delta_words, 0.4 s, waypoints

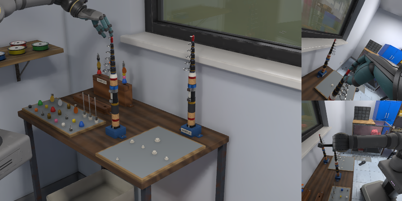R -161 359 1486, 42 90 10, 72 -26 -64, 11, tips 13 24 104, 13 59 106, 6 36 62. Base. Camera 748, -1 38 92, 100 2 0

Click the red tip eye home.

R right 2 down 14 away 1 tipleft 1 close 4t500499500i499492499m500500500 B500500500
